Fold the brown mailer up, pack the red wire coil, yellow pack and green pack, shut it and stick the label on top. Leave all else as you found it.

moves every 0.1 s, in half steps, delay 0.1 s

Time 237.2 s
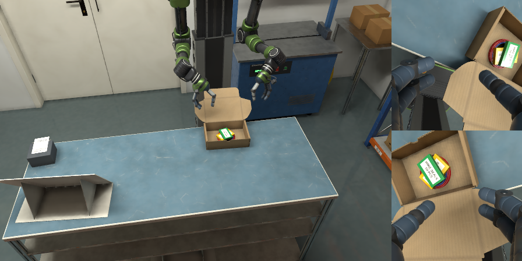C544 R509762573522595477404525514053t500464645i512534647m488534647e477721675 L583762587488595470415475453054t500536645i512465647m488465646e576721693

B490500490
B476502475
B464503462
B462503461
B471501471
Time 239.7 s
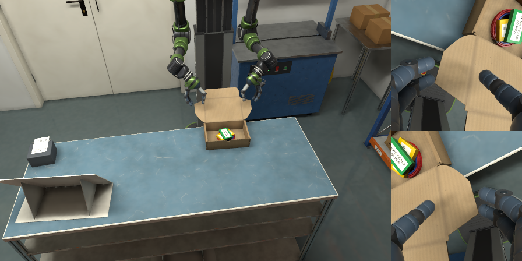C544 R497771591519595475406525524053t500464645i512535647m488534647e476721696 L572771597485595472411474463054t500536645i512465647m488465646e577721703

hold
hold
hold
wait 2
R501500499
hold
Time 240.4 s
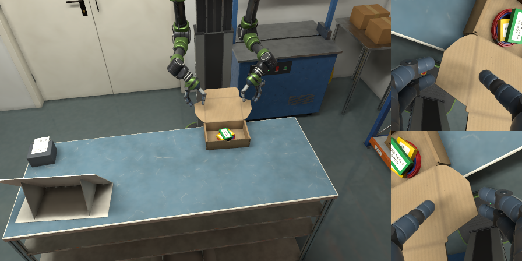C544 R496772591519595474406525524053t500464645i512535647m488534647e476721696 L572772597485595472411475463054t500536645i512465647m488465646e577721703

hold
hold
R501510507 L497512506
R503522514 L494524511
R501532521 L493534518
R501536524 L492536521
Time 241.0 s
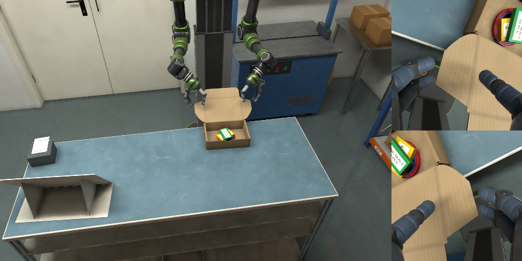C544 R497773592519595474406525524053t500464645i512535647m488534647e476721696 L572773597485595472411475463054t500536645i512465647m488465646e577721703

R501536524 L492536521
R504534521 L491534520
R511524517 L484524512497500500500
R518512510497498500500 L479512507497502500500
R524502508 L474504502
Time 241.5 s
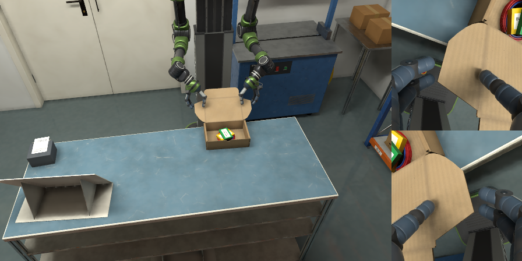C544 R497780596519595474406525524053t500464645i512535647m488534647e476719699 L570780601485595472411474463054t500536645i512465647m488465646e577719707

R527498505499494501500 L475500499499506499500
R520494503497482506500 L480494502497518494500
R511490503494468508500 L489490503496532490500
R504488504491458511500 L494486503493542487500t500500501
R501486504490454513500 L497486503493546487500
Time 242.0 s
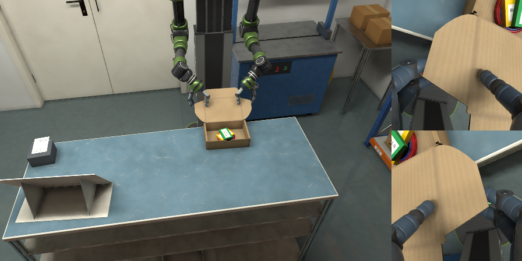C544 R502780597519595474404524516054t500464645i512536647m488534647e473719699 L565780601485595471407476471055t500536645i512464647m488465646e579719707

R501486504490454513500 L498486504493546487500i500503500
R501486504491456511500 L498486504493544487500
R501486504493456513500i500497500 L498486504493544487500t500499500
R501486501493456513500i500496500 L497486503495544486500i500504500
R503486500493458513500 L497486500495542486500i500505499
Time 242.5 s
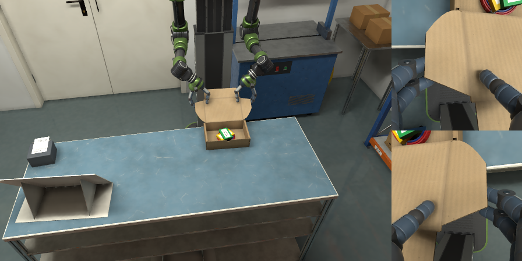C544 R502777598519594474402516484055t500464645i512537647m488534647e473721696 L565777602484594471401484502055t500537646i512463647m488465646e579721703

R504488502493460510500i500495499 L496488501493540487500
R504490502493462510500 L496490501495538489500i500505499
R506490503493462510500 L496490501495538489500
R506488503493464510500i500495500 L494490500495536489500
R507490502494466511500 L493490501495536489500
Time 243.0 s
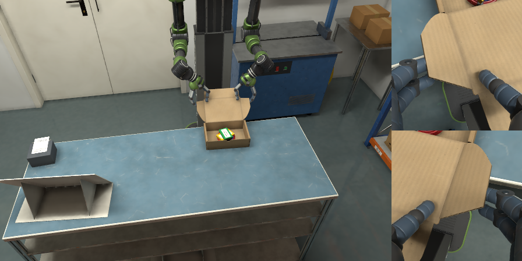C544 R502775598520594474410507457054t500464645i512536646m488534647e472722691 L564775602485594471405493530054t500536646i512465646m488465646e581722699

R507490502493466510500 L493490501496534490500i500504500
R507490502493466510500 L493490501496534490500t500500499
R507490502494468508500i500496499 L492492500496532490500
R510492502494470508500 L492492500495528491500
R511492500494474508500 L490492498495526491500t500501500
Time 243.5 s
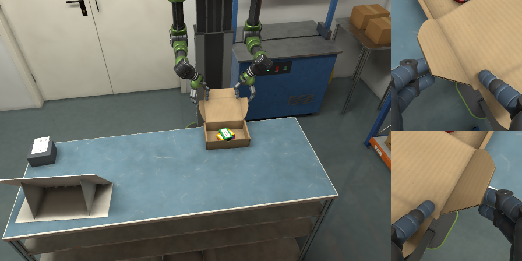C544 R504773598519595474422498437054t500464645i512535647m488534647e471723687 L563773602485595471414502551053t500535645i512465647m488465646e582723695

R513494502494474508500 L489492500496526493500
R516494502496474507500 L484492498496526493500
R520494503496474507500 L480494500496526493500i500504499
R524496502 L475496499497518494500
R523498503 L476498501
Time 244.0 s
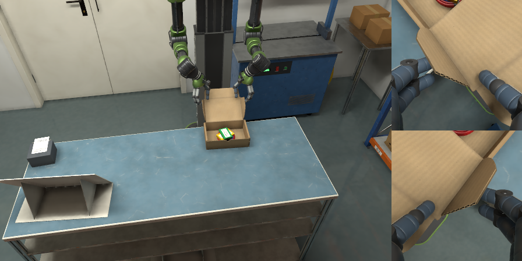C544 R506772598519595474435492424053t500464645i512534646m488534647e470724684 L561772601485594471425508566053t500536645i512465647m488465646e584724692

R501502501502510496500i500498500 L499502501503490503500
R477506502506526492500 L524506505504472507500i500503500
R463510502509540489500 L535508508507460513500
R467508501510546487500 L532508508505454514500
R472500497510548487500 L528500501507454516500i500501500
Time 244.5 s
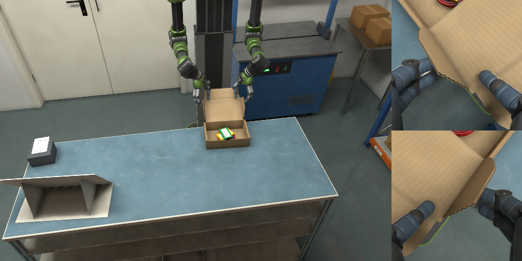C544 R506772598519595474430495429053t500464645i512533646m488534647e471724685 L561773601485595472420505560052t500536645i512467646m488465646e583724693

R475486488507544487500i500500501 L528486492507456513500
R474462473503534492500 L530462477503468509500i500499500
R474442458499520496500i500502500 L532442464500480503500i500498500
R474432441493508501500 L532432447493492498500
R477432430487500504500 L532432436489500494500i500498500
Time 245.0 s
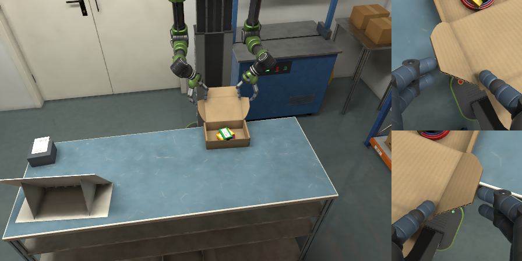C544 R500768594519594473413503450053t500464645i512533647m488534647e473723686 L567769599485594471407497537052t500536645i512467646m488465646e581724694

R479438423483496508500 L533438427483504491500
R481442419480496508500 L531442423480504488500
R481444419479496509500 L533444421479504487500
R479446418477496508500 L533446421479504487500
R482448418476494509500 L533448421479504487500
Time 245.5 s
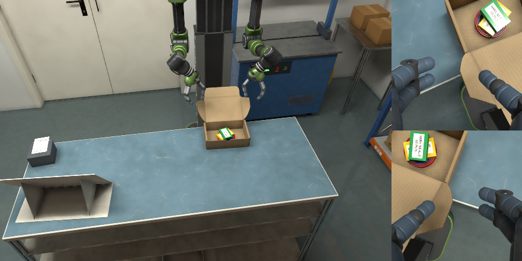C544 R496756578516592463414494450053t500464645i512535646m488534647e474725674 L574756584490591461408506538053t500536645i512466646m488465646e582725681

R482452420477494508500 L530452424480504488500
R487464443483496508500 L520464445483504491500
L511478471
hold
hold
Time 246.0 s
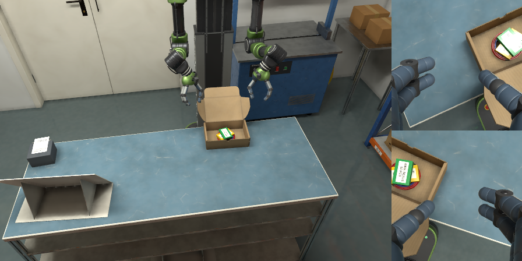C544 R492748564512587452416483448053t500464645i512535646m488534647e473726663 L579748570495587450410517539053t500536645i512466646m488465646e584726671

R500498503
L500500503
hold
hold
hold
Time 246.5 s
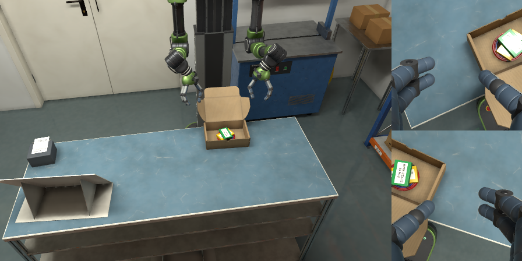C544 R492747564512586451416482449053t500464645i512535646m488534647e473726663 L579747570495586450410517539053t500536645i512466646m488465646e584726671

L500500503
L500500503
hold
hold
hold
R497496494493492510500t500501500i500499500 L502496493495508489500t500495500i500505500m500505500
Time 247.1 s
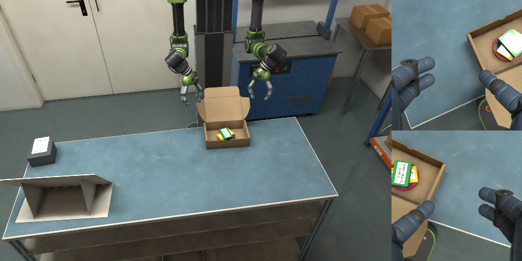C544 R492747564512587451416482449053t500464645i512535646m488534647e473726663 L579748570495586450410517539053t500536645i512466646m488465646e584726671

R496492487486484517500 L506492486486518477500
R496488482480476525500 L508488479482526467500
R496488479477474528500 L510486476480528464500t500496500i500505500m500505500
R495488477477474531500 L510486476480528464500t500496500i500504500m500505500
R495488477477474531500 L510486476480530464500t500498500i500501500m500501500
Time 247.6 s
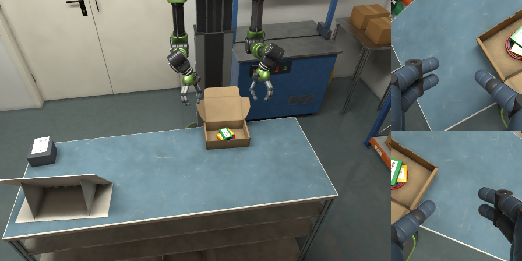C544 R491746560507582443427466441052t500465645i512534647m488534647e473726662 L581746566502581442420536548042t500530645i512471646m488471646e584726670

R495488477477474531500 L510488476481530463500t500493499i500505499m500505499
R495488477477474531500 L509488475480530461500t500498500i500501500m500502500
R495488477477474531500 L509488478480528461500t500493498i500506499m500506499
R495490477477474531500 L509488478480530464500t500501501i500499501m500499501
R495490480478472529500 L509488480482530464500t500502501
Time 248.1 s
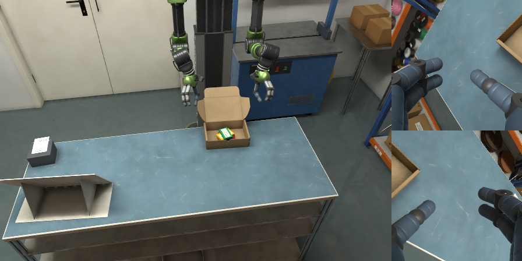C544 R490743555502573431448442437052t500465645i512534647m488534647e474726662 L583743560508571430444562555031t500524644i512476646m488476646e584726669

R495490480478472529500 L507488482484530463500i500498501
R496492482478472529500 L506488483484530463500m500499500
R498492483480472531500 L507488485484532463500
R496494484481470529500 L507488487487532463500
R496492484482470531500 L506488489489534463500
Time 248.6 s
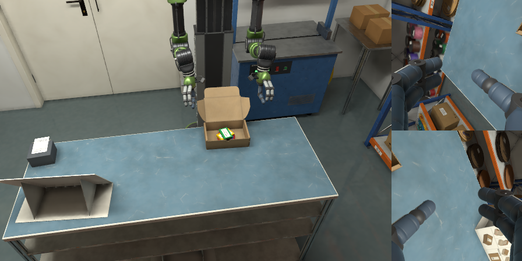C544 R489742550502562422474425439052t500465645i512534647m488534647e474726663 L585741556508559420475579556036t500527646i512474647m488474647e584726671

R496494487484470529500 L504488490492534463500
R499496487485470531500 L504490493492534463500
R499498490487470529500 L502490496495534463500
R500498492488468531500 L500490500497534462500
R500498494489468529500 L499488501499534462500
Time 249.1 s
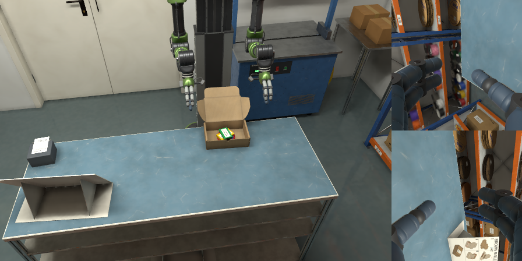C544 R489741547508555417504416446052t500465645i512534647m488534647e474726664 L585739554503553416510584553036t500527646i512474647m488474647e583726672

R502500496491468531500 L498490504501534463500
R501502499492468532500 L497490506502534462500
R503502500494466531500 L496492507504534463500
R504502502495466532500 L496492510505532462500
R506504503497466531500 L494492511506532463500
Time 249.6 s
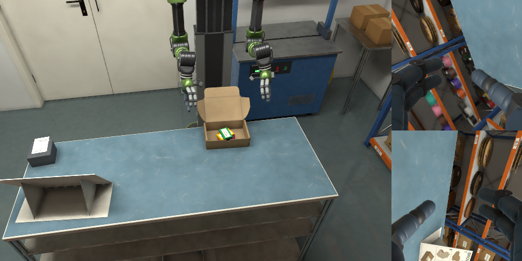C544 R489741546516552416534418455052t500465645i512534647m488534647e473726665 L585737554496554416544576548036t500527646i512474647m488474647e583726672

R507504504498468532500 L494490514508532462500
R506506506499468531500 L494492514509532463500
R506506506499468531500 L490494518508532462500
R507508507501466530500 L488498522508534462500
R508508506501466530500 L484500527506534463500
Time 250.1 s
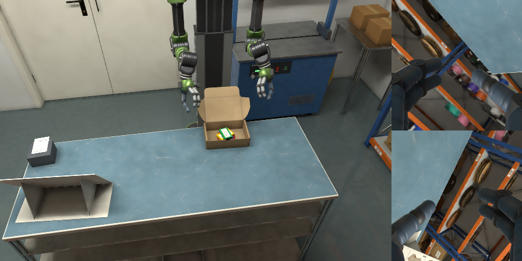C544 R491742546523556420561428467052t500465645i512534647m488534647e473726665 L583736557493560421572559538036t500527646i512474647m488474647e583726673

R510510507502466531500 L482500531506534463500
R511512506501464530500 L481502532504534463500
R511514503502464528500 L479504536504534463500
R513516502502462526500 L478508538502534462500
R514516500501462524500 L476510542502534462500
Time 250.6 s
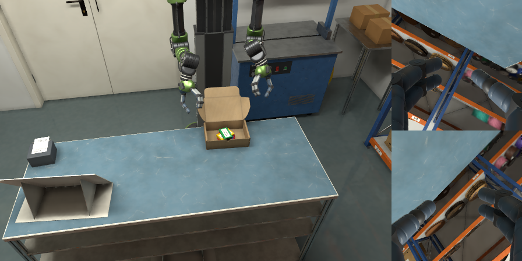C544 R493745547530563428581443484052t500465645i512534647m488534647e473726665 L580737563491566425591536520036t500527646i512474647m488474647e585726679

R516518499501462524500 L472510543501536463500
R517520498501460521500 L472512546502536465500
R517522498502460520500 L471514550502536465500
R518524496502458520500 L468518553501536466500
R520526495502458517500 L463520557499538465500
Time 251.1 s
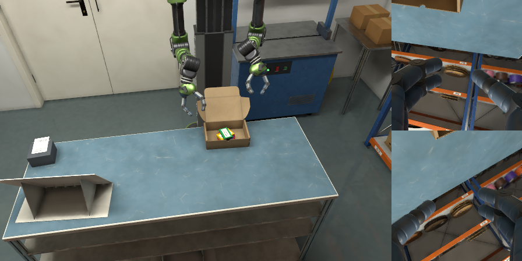C544 R497749547538569439590457507052t500465645i512534647m488534647e474726664 L574739572490569429599511496036t500527646i512474647m488474647e589724689

R521528493501458516500 L463522560498538466500
R521530491503458514500 L463522560498538466500
R523532489504456513500 L463522560498538466500
R524534488505456511500 L462522561498538466500
R526534486504456510500 L462524564498538466500
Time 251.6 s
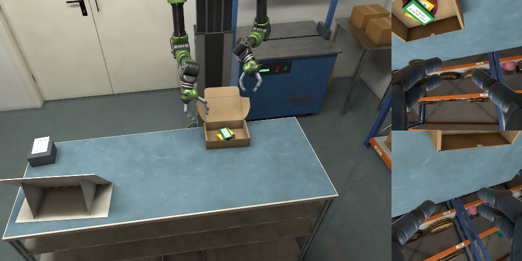C544 R501756545547575454588466534052t500465645i512534647m488534647e474726661 L567744584489571431595486470036t500527646i512474647m488474647e598721700

R526534489504456510500 L459526567498538466500
R526534486505456509500 L459528570496538467500
R526536486505456509500 L457528571496540467500
R527538485507456507500 L457528571498540469500
R527538485506454506500 L456528570499540467500
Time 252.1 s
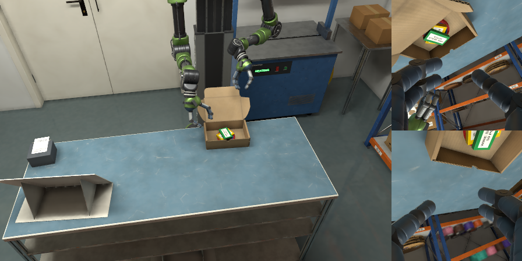C544 R507764542554580473575469558052t500465645i512534647m488534647e476725653 L558749597488573433577464448036t500527646i512474647m488474647e613716703

R529538484507454504500 L456528570499538467500
R529538484507454504500 L456528570498538466500
R529538484507456507500 L456528570496538467500
R529538484507456507500 L456528570496540467500
R529538484506456506500 L456528570498540469500
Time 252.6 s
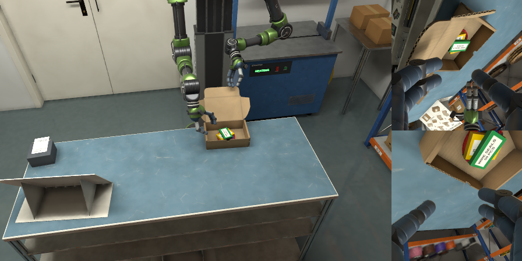C544 R513772539556583495554468578052t500465645i512534647m488534647e477723642 L550755611487575435550448431036t500527646i512474647m488474647e627713692

R529538484507456504500 L457528571499540467500
R527536485506458506500 L459526567498536469500
R519524490504470504500 L469520549499526476500
R510512496 L482510528
L493504513502506496500
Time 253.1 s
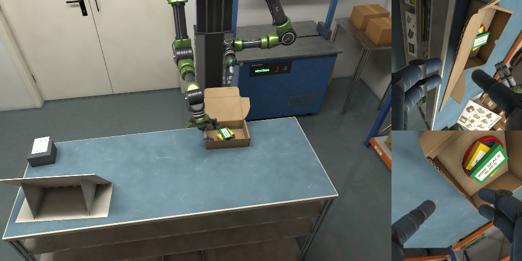C544 R518779536551585514532466588052t500465645i512534647m488534647e480718630 L542761623487576436521439423036t500527646i512474647m488474647e630713675

hold
hold
hold
hold
hold
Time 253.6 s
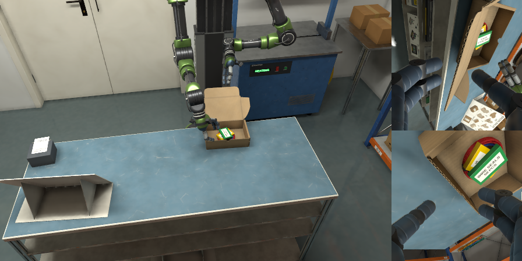C544 R518779536551585514531466589052t500465645i512534647m488534647e480718629 L542761624487577437519440423036t500527646i512474647m488474647e630713674

L499498501
hold
hold
R498510507 L501488499506500500500
R498522510 L503480494511500500500
R497532514 L503488489
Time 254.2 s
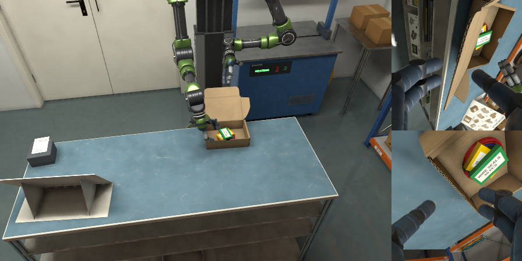C544 R518780537551585514532466589052t500465645i512534647m488534647e480718629 L542760624487577438519441422036t500527646i512474647m488474647e630713674

R497532514 L499504484
R497532514 L496520482
R497532514 L493526481
R498534516 L493530479
R498532516 L493530479
